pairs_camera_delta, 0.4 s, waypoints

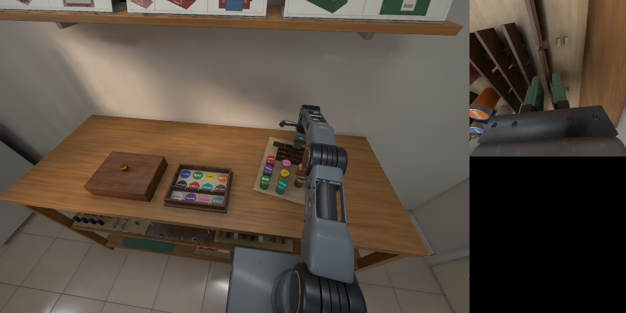R 320 -61 899, 0 66 75, 33 -71 62, 18. Base. Camera 1569, 0 -66 -75

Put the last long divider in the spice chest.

position x=+0 y=+12 z=+14 rotation rx=+0.1 ry=-0.3 rz=-0.4 | base forward=+0 left=+0 turn_left=+0.0
